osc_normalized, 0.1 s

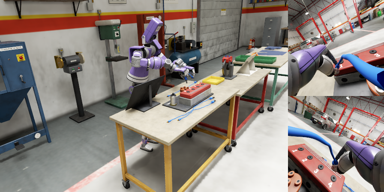R 571 -257 246, 34 18 -92, 94 2 35, 7, tips 14 31 124, 15 61 125, 7 45 63, -10 38 59. L 574 -20 191, 36 -20 -91, -93 4 -38, 1, tips 11 -35 124, 17 -58 125, 7 -44 65, -10 -38 59. Base. Camera 1108 -2071 791, -45 82 -35, 89 46 -7

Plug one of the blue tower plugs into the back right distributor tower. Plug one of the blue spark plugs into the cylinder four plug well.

[-0.015, -0.028, -0.014, 0.083, 0.072, 0.019, 1.00, 0.000, 0.000, 0.000, 0.000, 0.000, 0.000, 0.000, 0.000, 0.000, 0.000, 0.000, 0.000, -0.018, -0.080, -0.001, -0.067, 0.070, -0.024, 0.99, 0.000, 0.000, 0.000, 0.000, 0.000, 0.000, 0.000, 0.000, 0.000, 0.000, 0.000, 0.000, 0.000, 0.000, 0.000]
